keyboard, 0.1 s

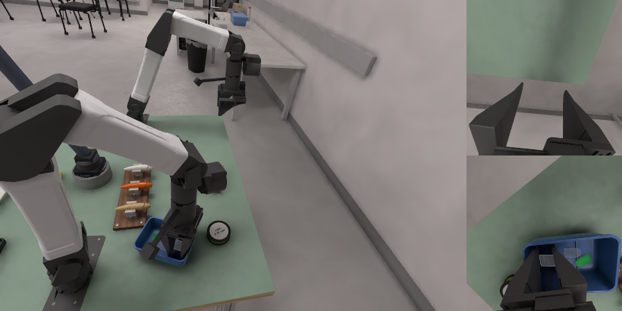R -74 544 259, -2 98 -21, -98 2 17, 24. L -4 459 832, 3 100 -2, -10 2 100, 75. Camera 567, 7 64 76, 99 -11 0

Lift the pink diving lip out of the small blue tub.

R> d1 x1
